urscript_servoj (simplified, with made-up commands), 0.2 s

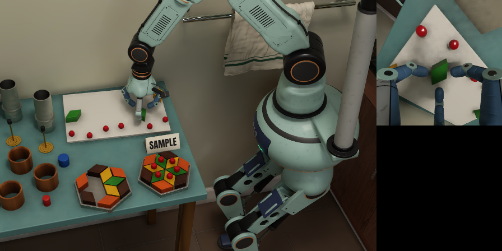R joints 17 32 111 6 28 -37, 417 -139 37, 0 0 -100, 97 24 0, 46, tips 0 -31 133, 26 16 133, -27 16 133. Torso joints 250. Base. Camera 638 1125 1248, -21 -68 -70, -97 22 8
servoj([0.3026, 0.5516, 1.9437, 0.1072, 0.4942, -0.6400])
rq_move(173)
set_thumb([0.000, -0.031, 0.133])
set_index([0.026, 0.016, 0.133])
set_middle([-0.027, 0.016, 0.133])
set_torso([0.250])
set_base([0.000, 0.000, 0.0000])

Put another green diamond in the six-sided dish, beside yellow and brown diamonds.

servoj([0.2990, 0.5515, 1.9427, 0.0948, 0.4948, -0.6194])
rq_move(172)
